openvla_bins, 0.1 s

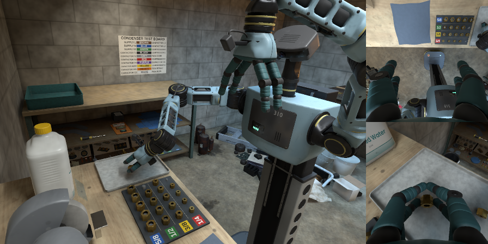R -227 180 934, -71 51 48, 35 -34 87, 0, tips 19 -7 131, 19 6 131, -19 20 131, -19 -21 131. L 145 -58 493, -5 92 38, -52 -35 78, 112, tips 19 66 131, 19 -66 131, -19 -66 131, -19 66 131. Base. Camera 581, 5 -92 -38

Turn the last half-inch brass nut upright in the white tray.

131 130 125 125 126 111 0 128 128 128 128 128 128 128 128 128 128 128 128 128 128 128 128 128 128 255 128 128 128 128 128 128 128 128 128 128 128 128 128 128 128
